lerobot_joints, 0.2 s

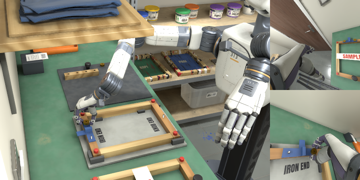R joints 93 44 -107 82 56 -76 96, 668 -344 65, 0 0 -100, 65 -76 0, 29, tips 15 24 125, 24 69 126, 6 69 126, -10 40 61, -21 39 55. L joints 110 41 -71 84 71 -102 50, 611 254 412, 0 0 -100, -97 -24 0, 96, tips 15 12 123, 21 -106 124, 4 -106 125, -13 -107 122, -28 -104 102. Torso joints 630. Base. Camera 1209 550 924, -56 -62 -56, -76 65 5
{"right_j1.pos": 92.9, "right_j2.pos": 43.8, "right_j3.pos": -107.0, "right_j4.pos": 81.8, "right_j5.pos": 56.1, "right_j6.pos": -76.4, "right_j7.pos": 96.1, "right_grip.pos": 31, "right_thumb_x.pos": 15.0, "right_thumb_y.pos": 24.4, "right_thumb_z.pos": 124.6, "right_index_x.pos": 24.1, "right_index_y.pos": 69.0, "right_index_z.pos": 126.0, "right_middle_x.pos": 6.4, "right_middle_y.pos": 68.7, "right_middle_z.pos": 125.9, "right_ring_x.pos": -9.6, "right_ring_y.pos": 40.2, "right_ring_z.pos": 60.7, "right_little_x.pos": -21.2, "right_little_y.pos": 39.1, "right_little_z.pos": 55.2, "left_j1.pos": 110.0, "left_j2.pos": 41.4, "left_j3.pos": -70.9, "left_j4.pos": 84.3, "left_j5.pos": 70.8, "left_j6.pos": -101.9, "left_j7.pos": 50.3, "left_grip.pos": 100, "left_thumb_x.pos": 15.1, "left_thumb_y.pos": 12.0, "left_thumb_z.pos": 123.1, "left_index_x.pos": 21.1, "left_index_y.pos": -105.7, "left_index_z.pos": 124.2, "left_middle_x.pos": 4.0, "left_middle_y.pos": -106.2, "left_middle_z.pos": 125.3, "left_ring_x.pos": -12.5, "left_ring_y.pos": -106.9, "left_ring_z.pos": 121.5, "left_little_x.pos": -28.1, "left_little_y.pos": -104.4, "left_little_z.pos": 102.2, "t1.pos": 630.3, "forward.pos": 0.0, "left.pos": 0.0, "turn_left.pos": 0.0}

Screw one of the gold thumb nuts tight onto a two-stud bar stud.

{"right_j1.pos": 92.7, "right_j2.pos": 50.9, "right_j3.pos": -106.2, "right_j4.pos": 86.1, "right_j5.pos": 56.8, "right_j6.pos": -60.2, "right_j7.pos": 72.8, "right_grip.pos": 30, "right_thumb_x.pos": 15.1, "right_thumb_y.pos": 24.8, "right_thumb_z.pos": 124.6, "right_index_x.pos": 24.1, "right_index_y.pos": 69.3, "right_index_z.pos": 126.0, "right_middle_x.pos": 6.4, "right_middle_y.pos": 68.8, "right_middle_z.pos": 125.8, "right_ring_x.pos": -9.6, "right_ring_y.pos": 40.1, "right_ring_z.pos": 62.6, "right_little_x.pos": -20.9, "right_little_y.pos": 38.2, "right_little_z.pos": 56.5, "left_j1.pos": 110.0, "left_j2.pos": 41.3, "left_j3.pos": -71.0, "left_j4.pos": 84.3, "left_j5.pos": 70.7, "left_j6.pos": -101.9, "left_j7.pos": 50.2, "left_grip.pos": 100, "left_thumb_x.pos": 15.1, "left_thumb_y.pos": 12.0, "left_thumb_z.pos": 123.1, "left_index_x.pos": 21.1, "left_index_y.pos": -105.7, "left_index_z.pos": 124.2, "left_middle_x.pos": 4.0, "left_middle_y.pos": -106.2, "left_middle_z.pos": 125.3, "left_ring_x.pos": -12.5, "left_ring_y.pos": -106.9, "left_ring_z.pos": 121.5, "left_little_x.pos": -28.1, "left_little_y.pos": -104.4, "left_little_z.pos": 102.2, "t1.pos": 630.3, "forward.pos": 0.0, "left.pos": 0.0, "turn_left.pos": 0.0}
